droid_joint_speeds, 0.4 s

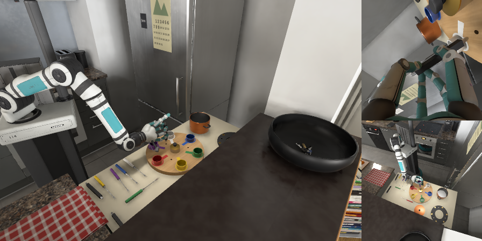R joints -52 59 97 120 72 111, 307 651 155, -31 95 -10, -95 -31 0, 9, tips 0 -13 146, 51 -16 153, 7 10 145, -7 10 145, -90 -29 145. Torso joints 722. Base. Camera 1165 297 809, -73 40 -55, 47 88 0

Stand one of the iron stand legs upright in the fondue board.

[0.00, 0.04, -0.02, 0.00, -0.02, -0.04, 1.00, 0.000, 0.000, 0.000, 0.000, 0.000, 0.000, 0.000, 0.000, 0.000, 0.000, 0.000, 0.000, 0.000, 0.000, 0.000, 0.000, 0.000, 0.000, 0.000]
